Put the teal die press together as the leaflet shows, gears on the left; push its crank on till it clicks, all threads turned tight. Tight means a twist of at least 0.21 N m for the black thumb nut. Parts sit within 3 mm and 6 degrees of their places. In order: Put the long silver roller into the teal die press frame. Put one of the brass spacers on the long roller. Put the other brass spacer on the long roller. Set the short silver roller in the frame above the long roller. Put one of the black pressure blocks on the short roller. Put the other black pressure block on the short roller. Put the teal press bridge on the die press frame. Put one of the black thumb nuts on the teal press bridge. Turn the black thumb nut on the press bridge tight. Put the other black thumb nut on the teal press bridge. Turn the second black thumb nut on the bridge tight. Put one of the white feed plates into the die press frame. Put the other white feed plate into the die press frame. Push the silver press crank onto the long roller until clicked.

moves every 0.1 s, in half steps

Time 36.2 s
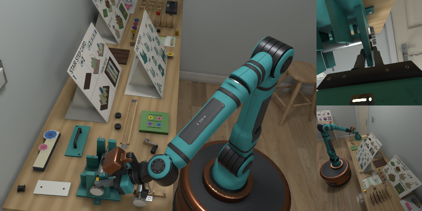C542 R466721401410541510490500401022

hold
hold
hold
R502500502500500500510
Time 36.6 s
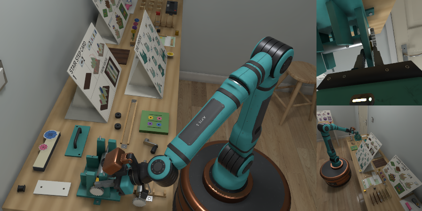C542 R466722401409541510490500401024

R502500502500500500509
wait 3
R500496502
hold
hold
R502474502
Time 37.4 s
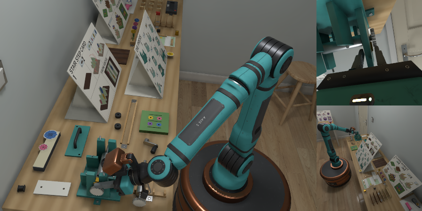C542 R465722401409541510490500401031

R502448502
R503422506
R505414514498502500500
R518424542498506498500
